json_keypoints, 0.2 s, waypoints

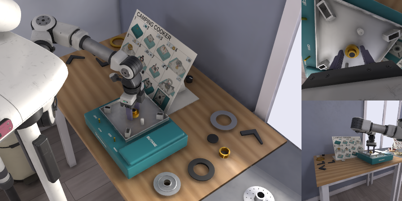R 563 -134 89, 0 0 -100, 99 16 0, 52. Base. Camera -202 -727 1089, 60 40 -70, 55 -83 -1
{"arm": {"points": [563.4, -133.8, 209.3, 528.0, -139.8, 89.4, 598.5, -128.3, 89.3]}, "base": [0.0, 0.0, 0.000]}

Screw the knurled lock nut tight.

{"arm": {"points": [563.0, -133.6, 209.2, 534.8, -155.8, 89.3, 591.3, -112.0, 89.2]}, "base": [0.2, 0.0, 0.000]}
